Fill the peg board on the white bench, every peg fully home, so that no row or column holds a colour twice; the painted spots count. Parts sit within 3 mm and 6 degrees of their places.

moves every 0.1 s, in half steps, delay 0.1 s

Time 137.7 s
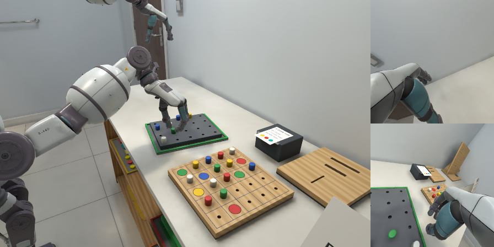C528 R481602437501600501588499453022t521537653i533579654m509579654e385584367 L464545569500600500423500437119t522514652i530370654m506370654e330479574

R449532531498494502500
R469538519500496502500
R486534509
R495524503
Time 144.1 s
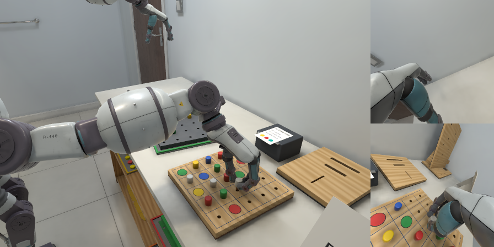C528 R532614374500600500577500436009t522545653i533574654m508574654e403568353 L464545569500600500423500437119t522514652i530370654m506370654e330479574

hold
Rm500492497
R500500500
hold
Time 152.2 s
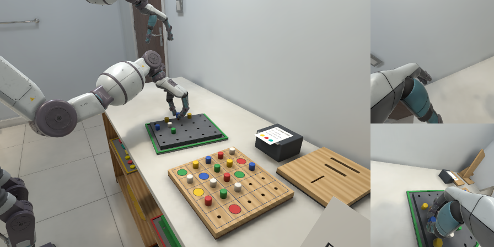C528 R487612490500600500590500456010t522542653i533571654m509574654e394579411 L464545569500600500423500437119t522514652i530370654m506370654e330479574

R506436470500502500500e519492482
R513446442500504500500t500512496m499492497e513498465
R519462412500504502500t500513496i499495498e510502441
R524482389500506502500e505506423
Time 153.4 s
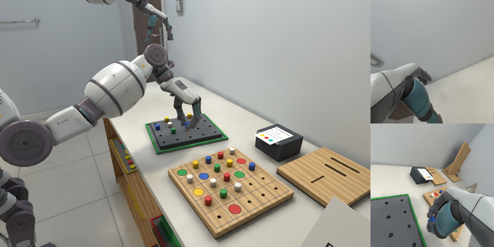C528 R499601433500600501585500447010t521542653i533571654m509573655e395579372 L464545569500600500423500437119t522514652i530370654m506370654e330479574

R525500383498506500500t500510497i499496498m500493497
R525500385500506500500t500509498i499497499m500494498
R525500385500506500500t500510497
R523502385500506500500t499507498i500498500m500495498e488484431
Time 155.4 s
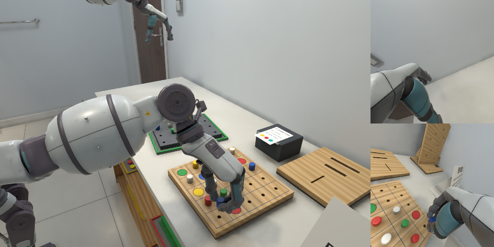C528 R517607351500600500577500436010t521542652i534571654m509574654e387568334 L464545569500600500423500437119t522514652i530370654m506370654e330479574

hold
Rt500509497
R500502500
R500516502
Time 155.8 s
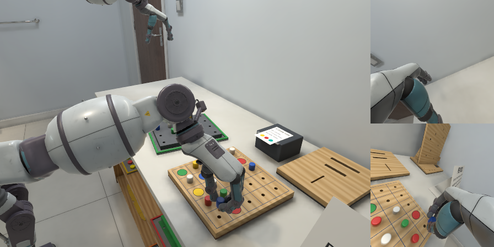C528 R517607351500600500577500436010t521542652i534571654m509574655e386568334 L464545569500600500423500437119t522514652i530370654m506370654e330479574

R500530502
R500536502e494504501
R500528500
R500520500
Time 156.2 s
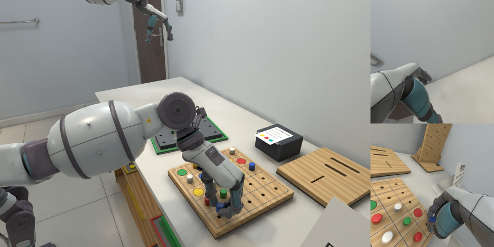C528 R517613351500600500577500436010t521542652i534571654m509574655e386569334 L464545569500600500423500437119t522514652i530370654m506370654e330479574

R498514500502500500500
hold
R500502500
hold
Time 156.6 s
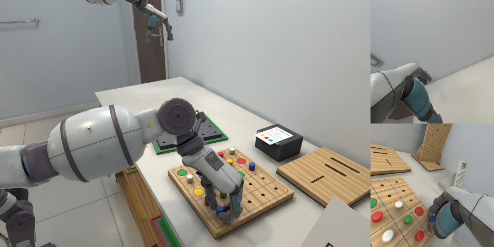C528 R517615351500600501577500436010t521542652i534571654m509574655e385570335 L464545569500600500423500437119t522514652i530370654m506370654e330479574

hold
hold
R500514500
R500524500
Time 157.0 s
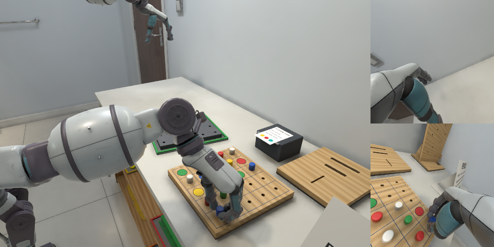C528 R517616351500600501577500436010t521542652i534571654m509574655e385570335 L464545569500600500423500437119t522514652i530370654m506370654e330479574

R500522500
hold
R500506500t500512497i499497499m500493497
Rt500514496i499496498m500492496
Rt500515495i499495498m499491496
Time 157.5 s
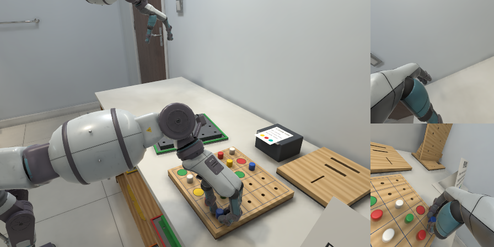C528 R517618351500600500577500436009t521542652i534570653m509573654e385570335 L464545569500600500423500437119t522514652i530370654m506370654e330479574

Rt500508498i499498499m500495498
Rt500499500i500500501m500500501
Ri500501500m500501500
Rt500499500i500501500m500501500
Ri500501500
Rt500499500i500502500m500502500
Rt500497500i500503500m500504500
Rt500496500i500503500m500505501
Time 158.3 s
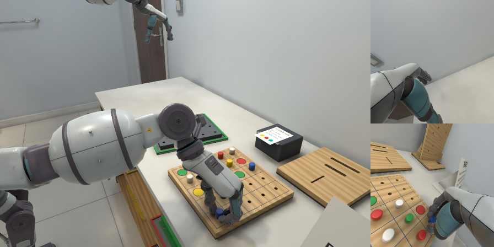C528 R517618351500600500577500436013t521540652i534573654m509575654e385570335 L464545569500600500423500437119t522514652i530370654m506370654e330479574

Rm500504501
hold
R500496500t500498500i500501500
R500480500t500498500m500503501
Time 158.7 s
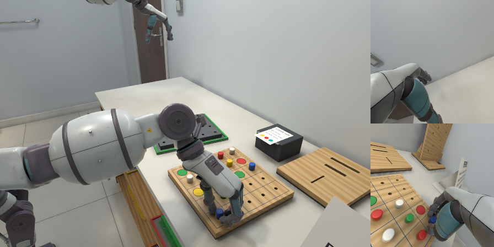C528 R517618351500600500577500436018t521537652i534575654m509577654e385570335 L464545569500600500423500437119t522514652i530370654m506370654e330479574

R498460502t501500500
R497442507t500501501i500502501
R488436523i500503501
R479438545500498500500
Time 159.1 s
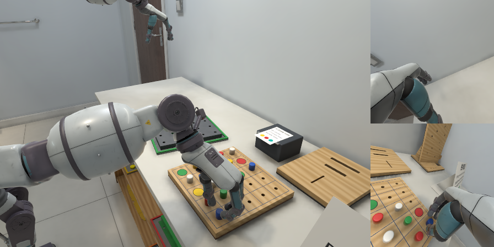C528 R516610352500600501577500436021t521537653i534577654m509580655e386569334 L464545568500600500423500437119t522514652i530370654m506370654e330479574

R470452572500496500500m500499500e502504508
R462472592498494502500e499510516
R456488603498494502500e497518525
R453496608500494502500e495522534
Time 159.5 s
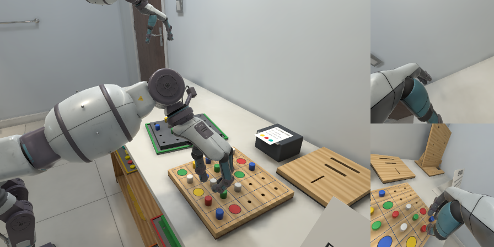C528 R510601367500600500579500438021t521537653i534579655m509579655e385571337 L464545569500600500423500437119t522514652i530370654m506370654e330479574

R454500605500494502500e493524536
R455500607500494502500e496522540
R452502606500494502500e498522541
R453500608500494502500e499522543
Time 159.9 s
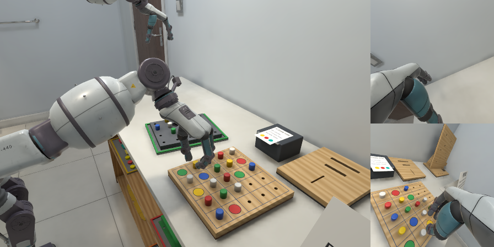C528 R500601389500600500581500441021t521537653i534579655m509579655e384576345 L464545569499600500423500437119t522514652i530370654m506370654e330479574

R454500605500494500500e500522547
R454500605500494502500e500520549
R454500603502494502500e500520551
R454500605502494502500e501518555
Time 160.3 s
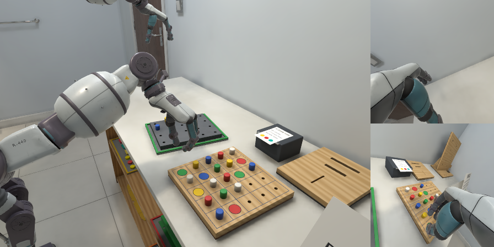C528 R491601410500600500583500445021t521537653i534579655m509579655e384580354 L464545569499600500423500437119t522514652i530370654m506370654e330479574

R454502605500494502500e502518557
R454500605500494500500e502518561
R454500605500494500500e503516563
R452502606500494502500e501516563
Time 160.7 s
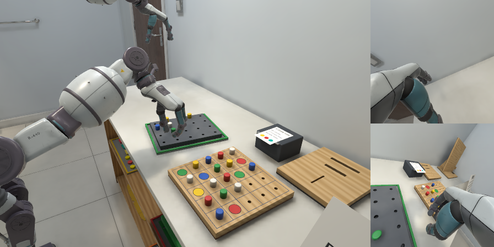C528 R481601431501600500586500448021t521537653i534579655m509579655e384584366 L464545569499600500423500437119t522514652i530370654m506370654e330479574

R454498605500494500500
R454500603500494500500
R456506601500494502500
R460510594500494502500
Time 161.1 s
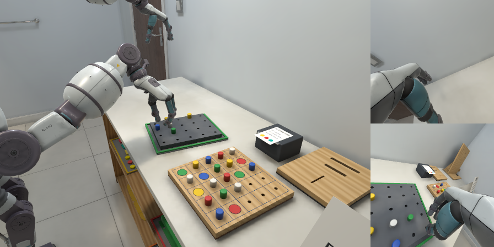C528 R472601452501600500588499452021t521537653i534579655m509579655e384586380 L464545568499600500423500437119t522514652i530370654m506370654e330479574

R467522576500494502500e493506544
R475532556500494500500
R485536534
R493536516
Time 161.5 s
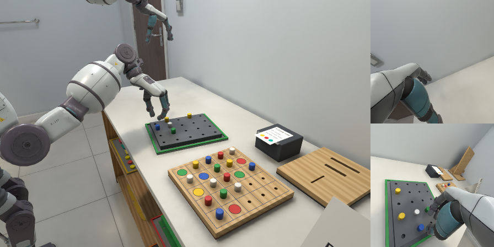C528 R466605467500600500589500455021t521537653i534579655m509579655e382588387 L464545569500600500423500437119t522514652i530370654m506370654e330479574

R497526505
R500518502
R500508500502500500500
R500504500
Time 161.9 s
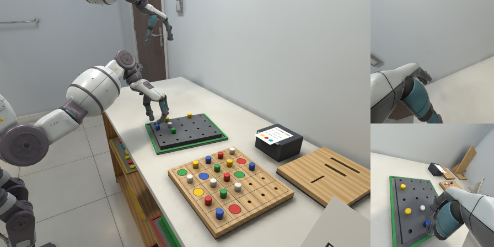C528 R465610468500600500589500455021t521537653i534579655m509579655e380588388 L464545569500600500423500437119t522514652i530370654m506370654e330479574

hold
hold
hold
R500518500
R500534500
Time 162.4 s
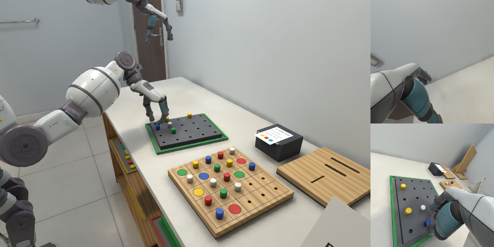C528 R465611468500600500589500455021t521537653i534579655m509579655e380588387 L464545569500600500423500437119t522514652i530370654m506370654e330479574

R498538500
R500526500
R500516500
R500510500
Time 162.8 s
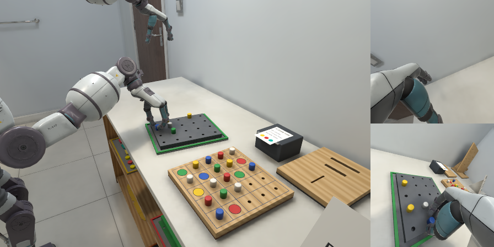C528 R465617468500600500589500455021t521537653i534579655m509579655e378589387 L464545569500600500423500437119t522514652i530370654m506370654e330479574

R500506500
hold
hold
hold
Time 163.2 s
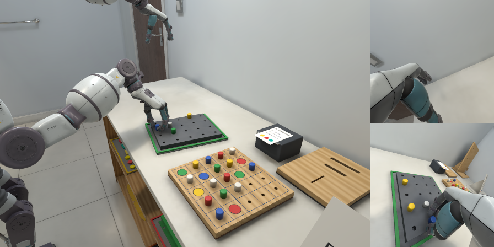C528 R465618468500600500589500455021t521537653i534579655m509579655e377589387 L464545569500600500423500437119t522514652i530370654m506370654e330479574

Rt500502500i500498500m500498500
Rt500505500i500495500m500494500
Rt500505500i500495500
Rt500501500i500499500m500499500
Rt501506498i500497499m500497498
Rt501512496i499495498m500494497
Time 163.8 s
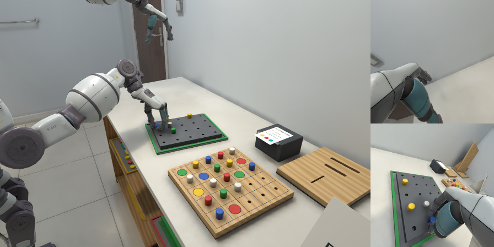C528 R465618468500600500589500455014t521541653i534575655m509575655e377589387 L464545569500600500423500437119t522514652i530370654m506370654e330479574

R500498500t501515496i499493498m500493497
R500488500t501511497i499494498e509496496
R500476500t501511497i499494498
R500460498
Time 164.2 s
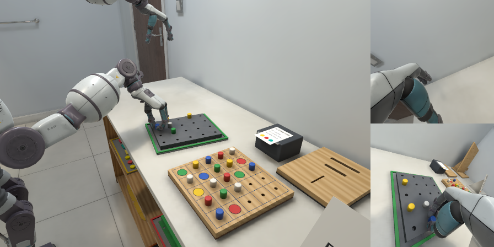C528 R465617468500600500590500455010t522544653i534573654m509574654e379589386 L464545569500600500423500437119t522514652i530370654m506370654e330479574

R502448498t500510497
R513438485t500509497i499495498
R528438470500502500500m500494498
R550454445500506500500e534482477
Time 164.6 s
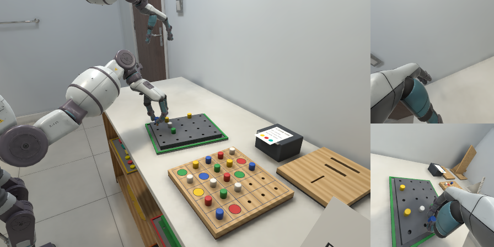C528 R467606466501600501589500455010t522543653i534573654m509574654e382587386 L464545569500600500423500437119t522514652i530370654m506370654e330479574

R568470425500506502500i499496499e535480462
R578488412498506502500e531480455
R579494410500506500500e528482456
R578500412500508498500e524482456
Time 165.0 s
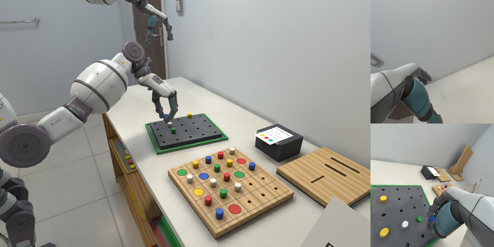C528 R480601451499600500588501452010t522543653i534573654m509574655e389583378 L464545568500600500423500437119t522514652i530370654m506370654e330479574

R577500410500508500500t500511497i499495498m499494497e524480456
R578498412500506500500t501512496i499494498m499493497
R577500410500506498500t501514496m499492497
R577502410500506498500i499493498m500492497
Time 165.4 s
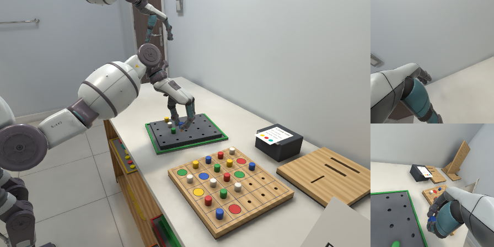C528 R496600433499600501585501447010t522543652i534573654m509574654e394579371 L464545569500600500423500437119t522514652i530370654m506370654e330479574

R579500410500506498500t501515496e528474466
R580498412500506498500t501514496m500492496e530472467
R578500412500508498500t501513496e531472471
R578502412500508498500t500511496i499495498m499493497e530472475
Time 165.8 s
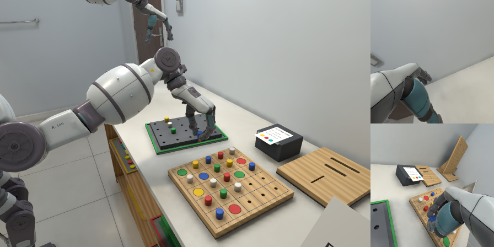C528 R512601415499600500583501444009t522544653i534573654m509574654e400574365 L464545569500600500423500437119t522514652i530370654m506370654e330479574

R578500412500506498500
R577498410500506498500t500510497
R576500413500506498500
R573502418500508498500t501512496i499494498
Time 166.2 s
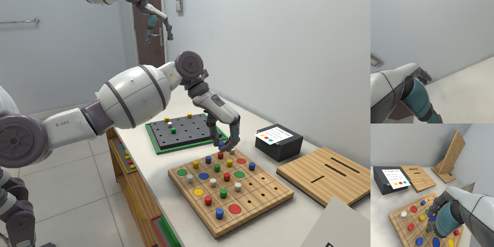C528 R528601397499600500580501440009t521543653i534572654m508574654e407567361 L464545569500600500423500437119t522514652i530370654m506370654e330479574

R567506427500506498500t501513496m500493497
R555512440500506498500
R543516452m500492497
R527522472500502498500e511488496
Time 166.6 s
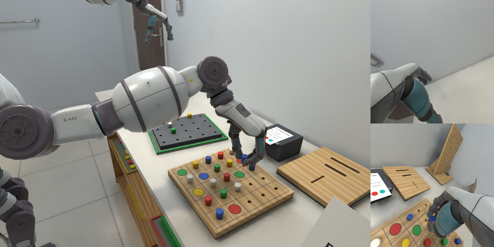C528 R541602383499600501577501436009t522544652i534572654m509574654e413562361 L464545569500600500423500437119t522514652i530370654m506370654e330479574

R513524485
R505520495
R502514498t500508498i499497500m500495498
hold
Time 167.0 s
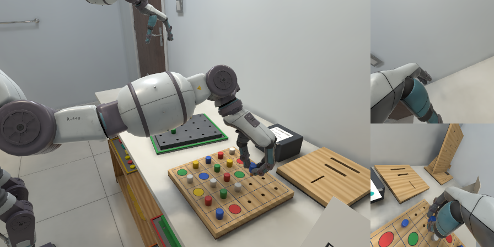C528 R543606380499600500577501436009t522544652i534572654m509574655e413561361 L464545568500600500423500437119t522514652i530370654m506370654e330479574

Ri499497499
Rt500507498
Ri499498499
Rt500506498m500496498
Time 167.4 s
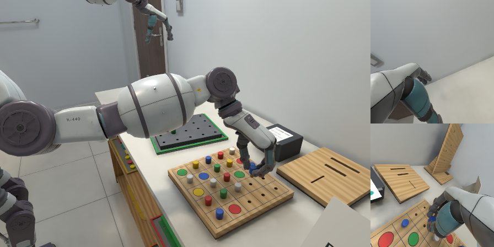C528 R543607380500600500577500436010t521543653i534572654m509574655e413561361 L464545569500600500423500437119t522514652i530370654m506370654e330479574

R498510502
R498526502
R498536502t500508498i499497499m500495498
R500532500t500509498
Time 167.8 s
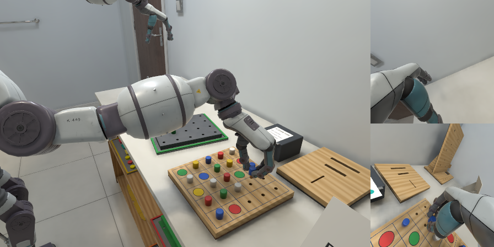C528 R543610380500600500577500436010t521543653i534573654m509574654e412562362 L464545569500600500423500437119t522514652i530370654m506370654e330479574

R500524500i499496499
R500516500
R500510502t500508498
hold
